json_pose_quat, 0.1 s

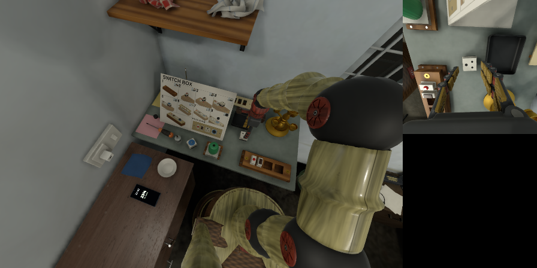R 496 65 87, 0 -1 -100, 100 0 0, 61. Base. Camera 37 209 851, 44 12 -89, 26 -97 0
{"arm": {"position": [0.496, 0.065, 0.087], "rotation": [0.005, 0.708, 0.706, -0.001], "gripper": 0.061}, "base": [0.000, 0.000, 0.000]}

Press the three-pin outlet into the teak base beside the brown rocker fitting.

{"arm": {"position": [0.496, 0.064, 0.071], "rotation": [0.004, 0.708, 0.706, -0.002]}}
